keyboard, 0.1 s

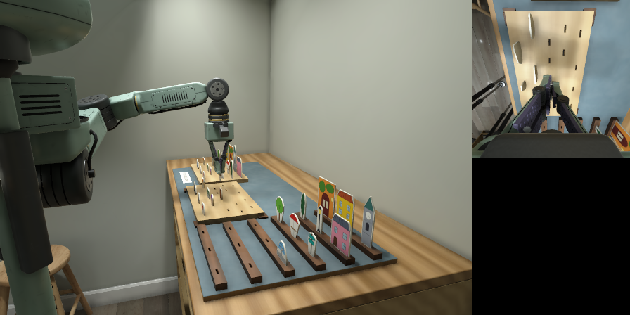R -55 245 904, 0 100 -1, 96 0 27, 2. Base. Camera 369, 0 23 97, 100 1 0

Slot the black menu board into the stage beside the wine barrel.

> a3 f11 w8 x2
